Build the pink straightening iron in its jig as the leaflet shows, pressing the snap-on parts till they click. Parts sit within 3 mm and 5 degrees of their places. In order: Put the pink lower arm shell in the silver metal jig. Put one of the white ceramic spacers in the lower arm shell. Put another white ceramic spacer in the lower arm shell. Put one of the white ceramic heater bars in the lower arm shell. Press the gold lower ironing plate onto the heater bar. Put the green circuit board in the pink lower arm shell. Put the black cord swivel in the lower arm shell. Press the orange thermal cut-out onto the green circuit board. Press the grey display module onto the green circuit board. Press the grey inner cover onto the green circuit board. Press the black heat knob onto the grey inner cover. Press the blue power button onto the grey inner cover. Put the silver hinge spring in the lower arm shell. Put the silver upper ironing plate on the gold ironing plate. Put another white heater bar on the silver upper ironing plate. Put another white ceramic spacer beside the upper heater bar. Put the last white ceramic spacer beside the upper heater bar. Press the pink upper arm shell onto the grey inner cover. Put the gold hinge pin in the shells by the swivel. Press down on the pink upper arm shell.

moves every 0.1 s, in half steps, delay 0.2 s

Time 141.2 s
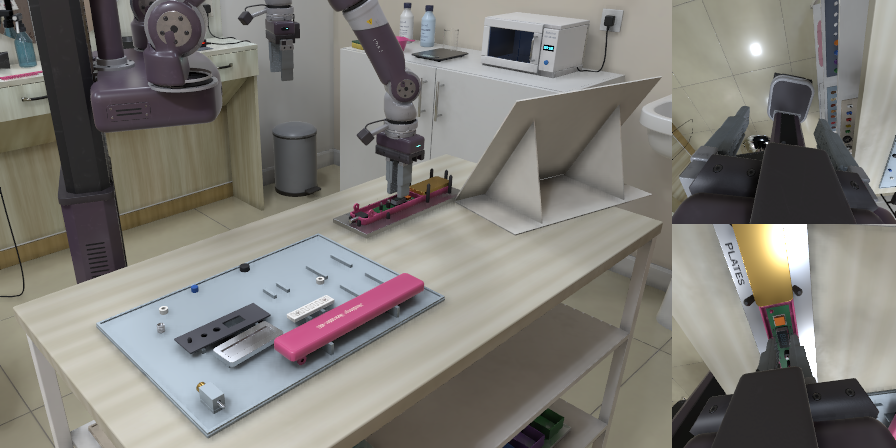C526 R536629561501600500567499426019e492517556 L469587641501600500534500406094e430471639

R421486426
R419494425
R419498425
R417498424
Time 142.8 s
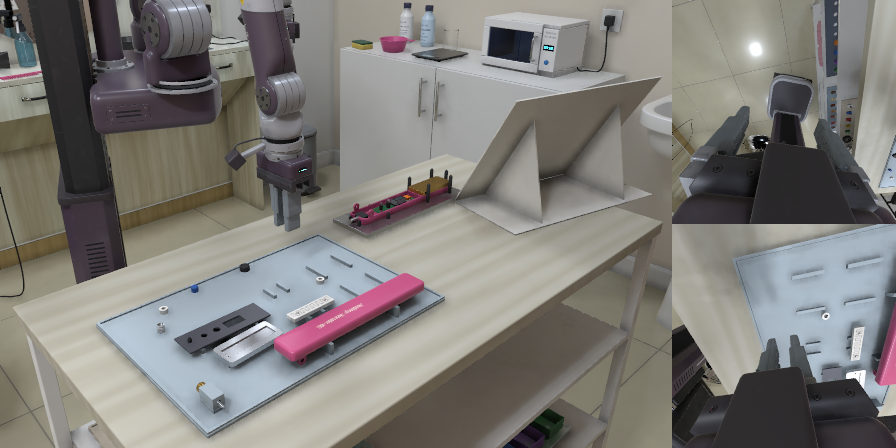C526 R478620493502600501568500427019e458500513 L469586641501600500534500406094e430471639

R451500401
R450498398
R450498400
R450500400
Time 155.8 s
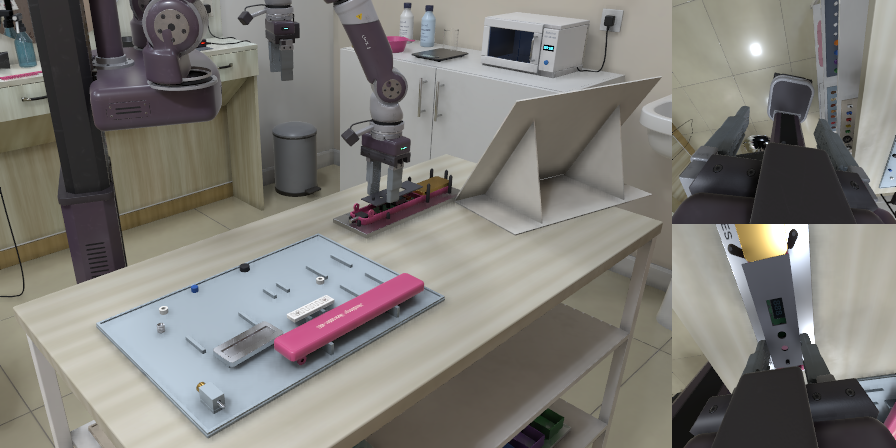C526 R527630554498600498568500426045e490514552 L469586641501600500534500406094e431470639

hold
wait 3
R498506499
R499514497499502502500
R498518499
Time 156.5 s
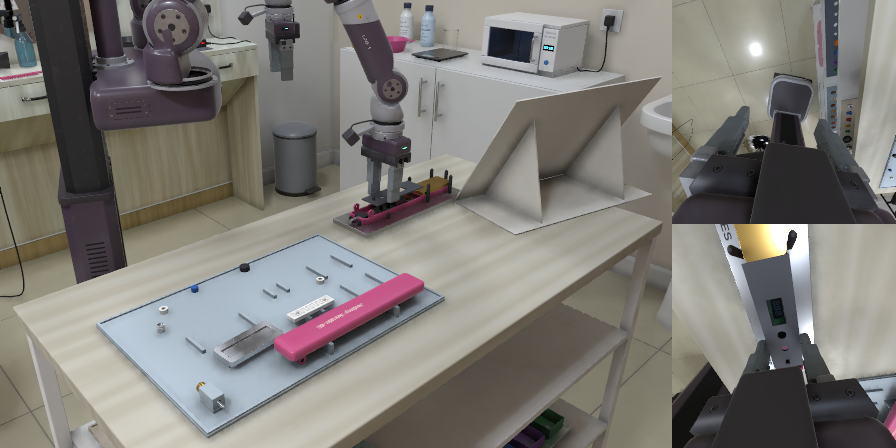C526 R528630554498600498568500426045e490514552 L469586641501600500534500406094e431470639

R498518499
R499514502
R497508501501500498500
hold
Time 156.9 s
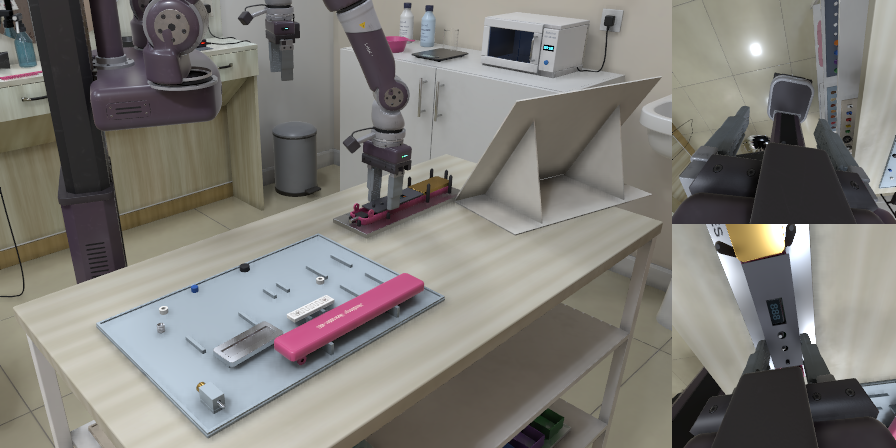C526 R528634554497600498567500426045e492518552 L469586641501600500534500406094e431470639

hold
hold
hold
hold
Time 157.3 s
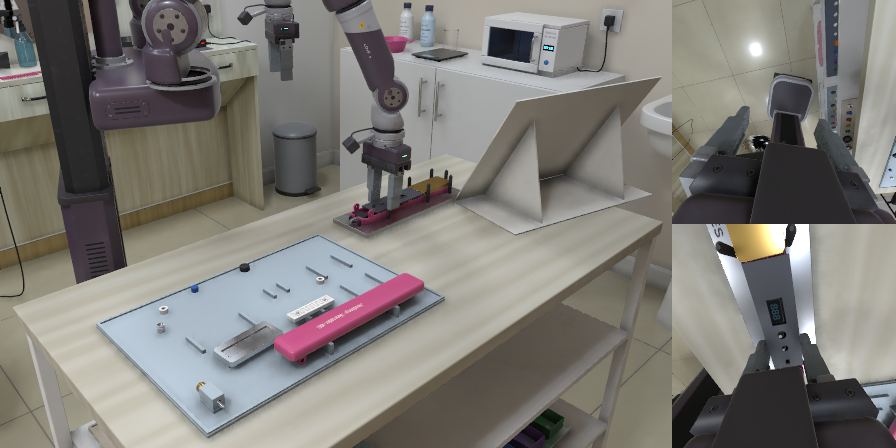C526 R528634554498600498567500426045e492518552 L469587641501600500534500406094e431470639

R498500499
R498492499
R498484499
R497476501
R496480500
R497486501
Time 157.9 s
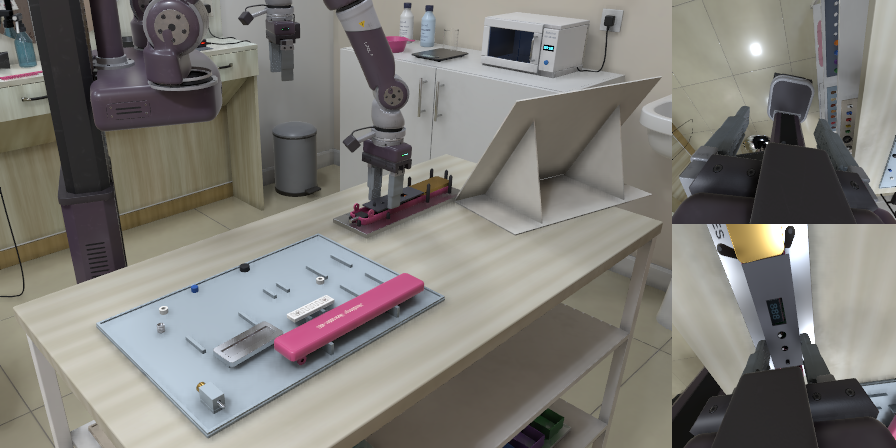C526 R528632553498600498567500426045e491517552 L469587641501600500534500406094e431470639

hold
hold
hold
hold
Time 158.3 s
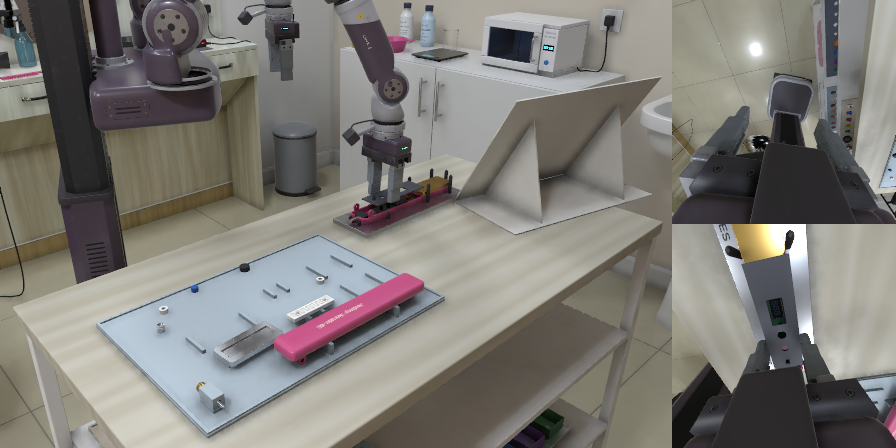C526 R528629554498600498567500426045e490515552 L469586641501600500534500406094e431470639

hold
hold
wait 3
R495506502
R492514504
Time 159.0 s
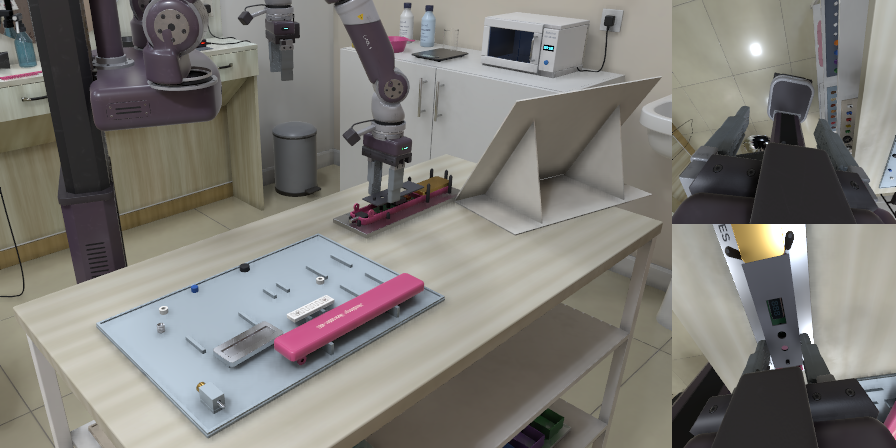C526 R528630554498600498567500426045e490515552 L469586641501600500534500406094e431470639

R494518504
R497518501
R498514499
R498508499
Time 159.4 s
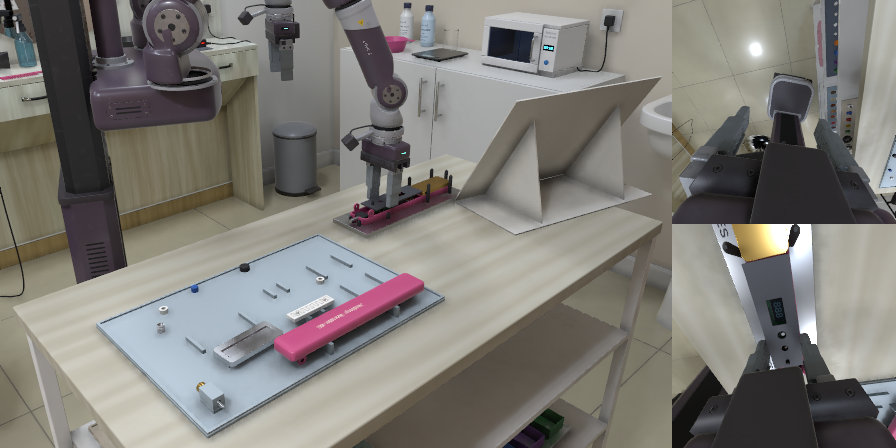C526 R527633554498600498567500426045e491517553 L469586641501600500534500406094e431470639

hold
hold
hold
R497500501
R497492501
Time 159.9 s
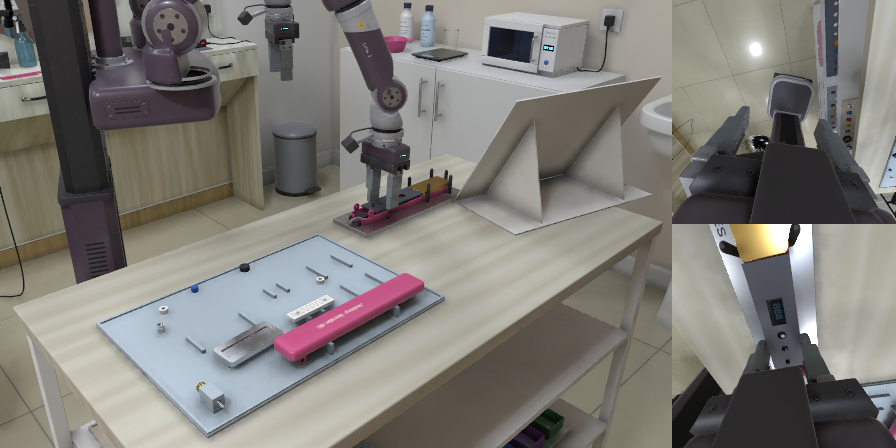C526 R527634554498600498567500426045e491518553 L469587641501600500534500406094e431470639

R498484499
R498476499
R496480500
R496488500
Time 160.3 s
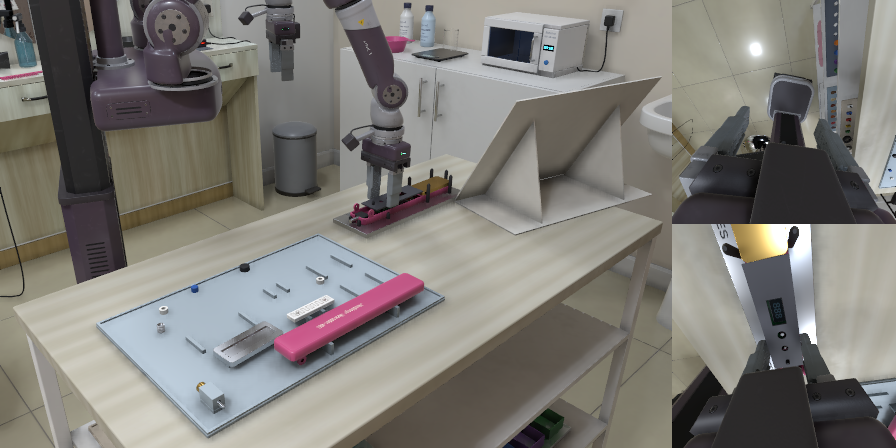C526 R527632554498600498567500426045e491516553 L469587641501600500534500406094e431470639

R498494499
R500496500
hold
hold
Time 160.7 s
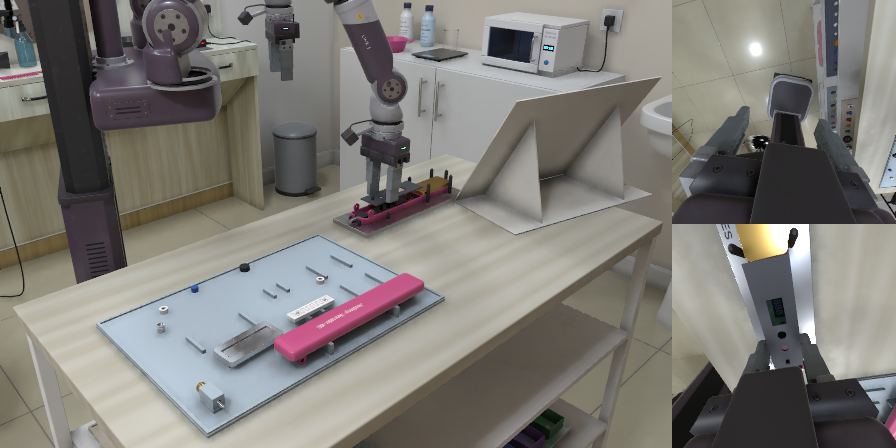C526 R527630554498600498567500426045e490514552 L469586641501600500534500406094e431470639

R498502499500498500500
R498508499
R500512500
R500512500498500499500
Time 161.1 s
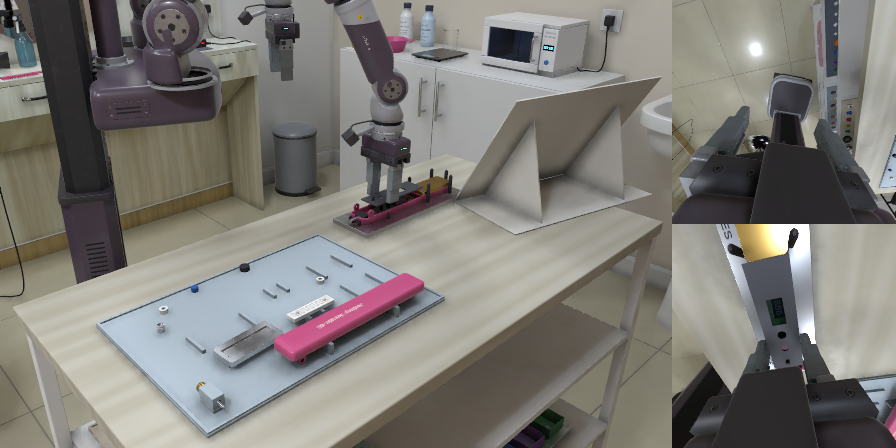C526 R527631554498600498568500426045e490515552 L469586641501600500534500406094e431470639

R500506500
R498502499
hold
hold
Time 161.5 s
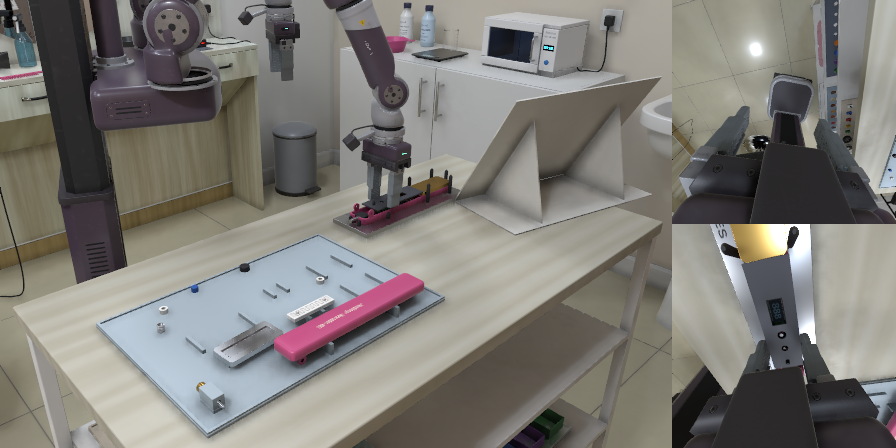C526 R528633554498600498567500426045e491517553 L469586641501600500534500406094e431470639

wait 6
R497500501
R496502500
R496504500
R497504501
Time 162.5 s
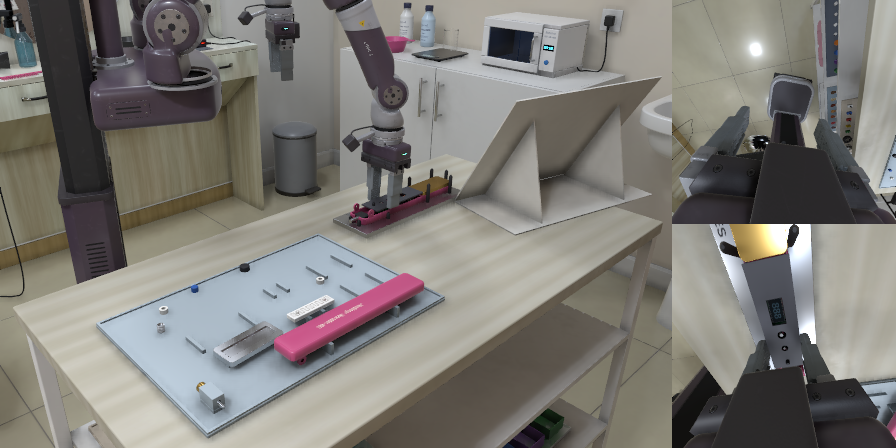C526 R527633554498600498568500426045e491517553 L469586641501600500534500406094e431470639

R497504501
R498504499
R498502499500498500500
hold
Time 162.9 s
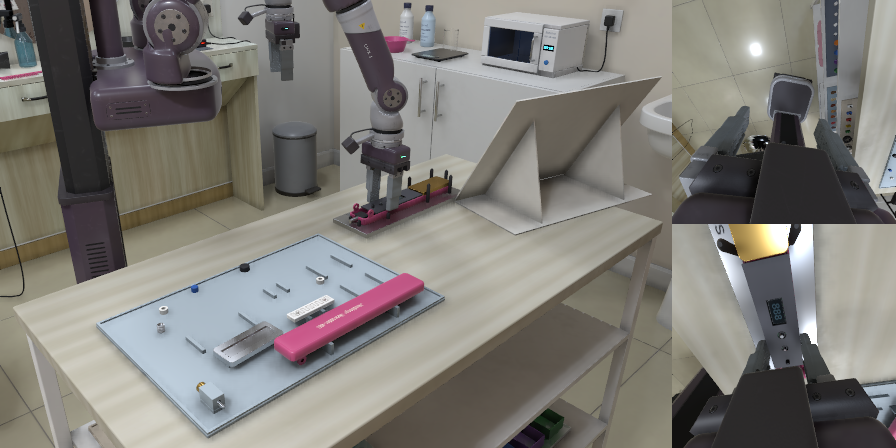C526 R527634554498600498567500426045e492518553 L469586641501600500534500406094e431470639

hold
R497502501500500500500
hold
hold
hold
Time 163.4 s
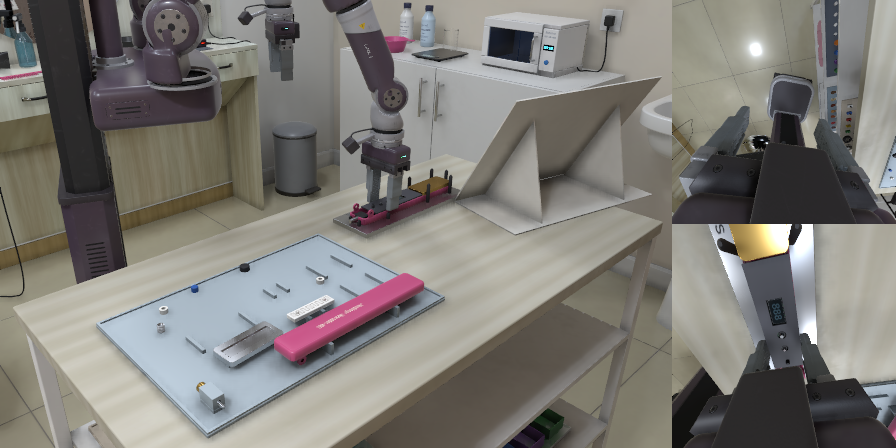C526 R527634554498600497568500426045e492518553 L469586641501600500534500406094e431470639

hold
R498508499
R498514499
R498520499
R498524499
R497524501
R497522501
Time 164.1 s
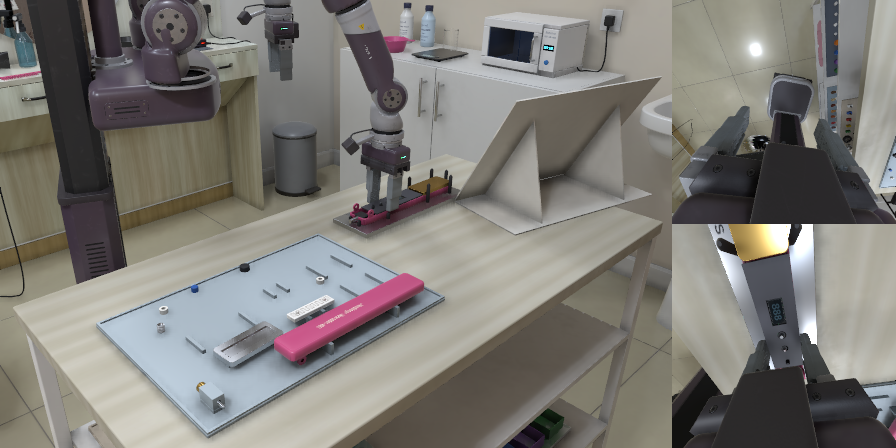C526 R527634554498600497568500426045e492519553 L468586641501600500534500406094e431470639

R497508501
R497494501
R497490501
R497486501
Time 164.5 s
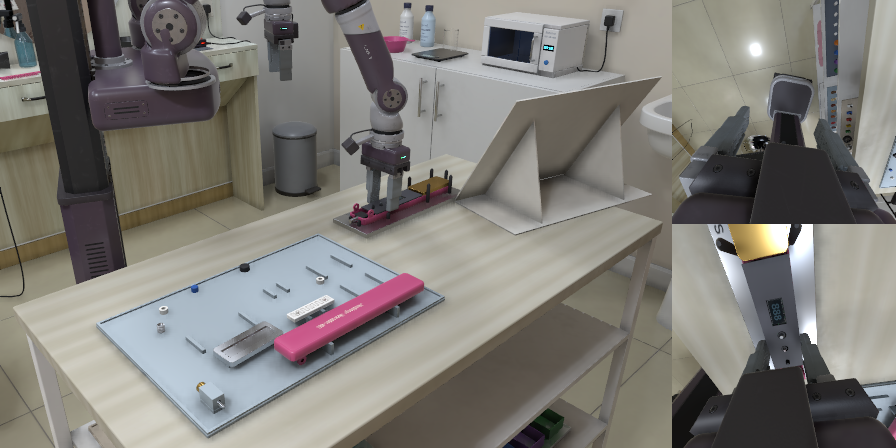C526 R527634554498600497568499426045e492519553 L468587641501600500534500406094e431470639

hold
hold
hold
hold
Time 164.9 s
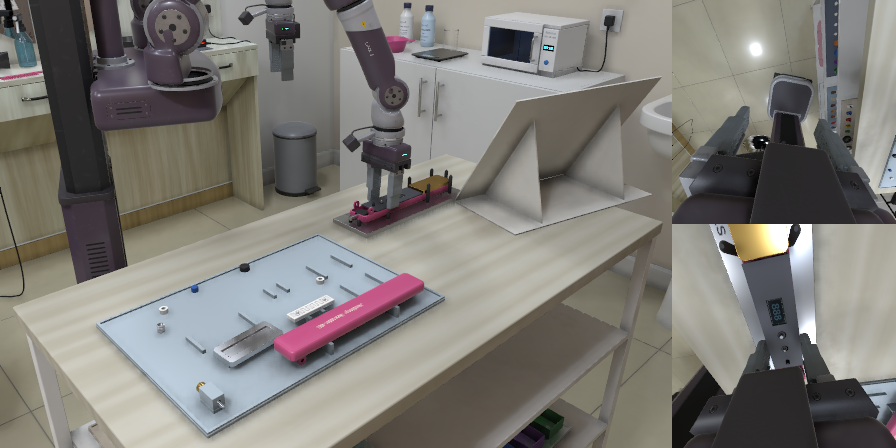C526 R527633554497600497568500426045e491517553 L469586641501600500534500406094e431470639

R497502501
R497506501
R497506501
R497502501
